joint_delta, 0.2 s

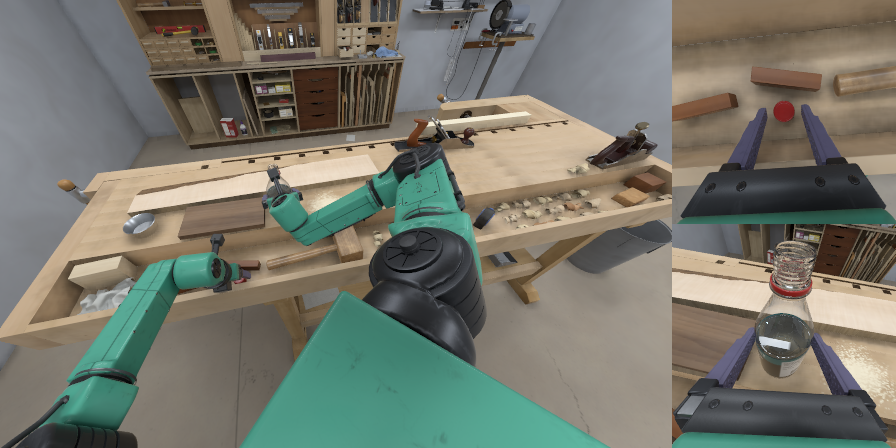R joints 58 78 -95 110 -2 -64 -67, 533 -427 1003, 70 -52 -50, -60 -80 0, 80. L joints 62 -13 -81 34 -120 52 4, 510 -176 876, 29 -29 -91, -71 -71 0, 50. Torso joints 855. Camera 96 -69 1484, 35 -55 -76, -84 -54 0

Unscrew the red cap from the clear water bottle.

R507541511590513451481500 L531557491622496539564500
